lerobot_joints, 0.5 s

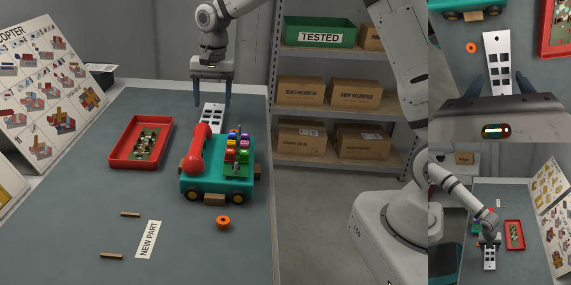R joints 44 28 93 0 60 -123, 458 -385 78, -1 1 -100, 98 -20 -1, 71. Torso joints 391. Camera 547 510 464, -9 -86 -49, -100 10 2
{"j1.pos": 44.1, "j2.pos": 27.7, "j3.pos": 93.1, "j4.pos": 0.2, "j5.pos": 59.9, "j6.pos": -122.6, "grip.pos": 64, "t1.pos": 391.4}

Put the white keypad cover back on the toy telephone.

{"j1.pos": 44.1, "j2.pos": 29.1, "j3.pos": 94.9, "j4.pos": 0.0, "j5.pos": 56.4, "j6.pos": -122.4, "grip.pos": 64, "t1.pos": 391.4}
